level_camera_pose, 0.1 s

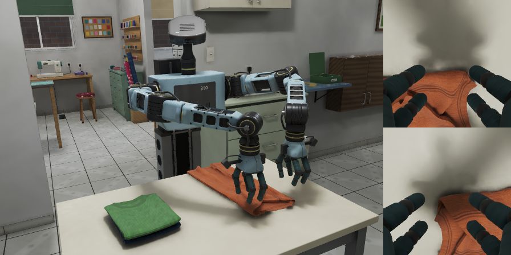R 160 469 884, 0 100 0, -37 0 93, 47, tips 19 -32 131, 19 32 131, -19 31 131, -19 -32 131. L 323 465 980, 0 100 1, 37 1 -93, 48, tips 19 32 131, 19 -32 131, -19 -32 131, -19 32 131. Base. Camera 548, -1 27 96, 100 4 0
R540617471500600500463500593047t500500500i500500500m500500500r500500500 L581616495500600501537501407048t500500500i500500500m500500500r500500500 B500500500

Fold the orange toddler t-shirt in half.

R540619470500600500455500589048r500499500 L581620488500600499545499411048t500501500
